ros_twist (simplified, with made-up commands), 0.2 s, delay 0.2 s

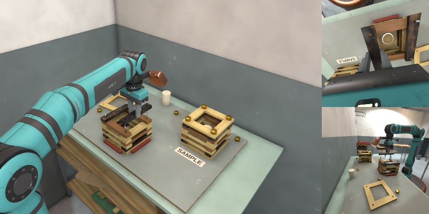R 541 224 191, 0 0 -100, -12 99 0, 28. Base. Camera 43 -439 789, 58 59 -57, 73 -69 2

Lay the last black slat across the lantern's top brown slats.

twist: {linear: {x: -0.002, y: -0.001, z: -0.005}, angular: {x: 0.00, y: 0.00, z: 0.00}}
gripper: {position: 0.023}
cmd_vel: {linear: {x: 0.000, y: 0.000}, angular: {z: 0.00}}
